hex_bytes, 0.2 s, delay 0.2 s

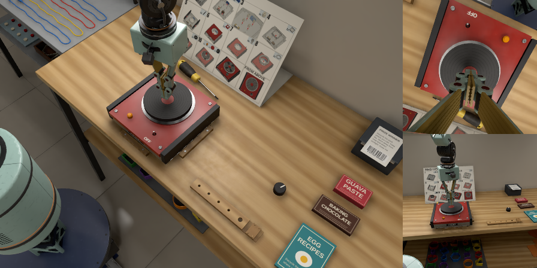R -104 831 695, 0 100 0, -89 0 46, 0. Base. Camera 947, 0 84 55, 100 0 0

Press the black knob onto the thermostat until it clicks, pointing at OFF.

81C78D7B3800800800C5C800800800
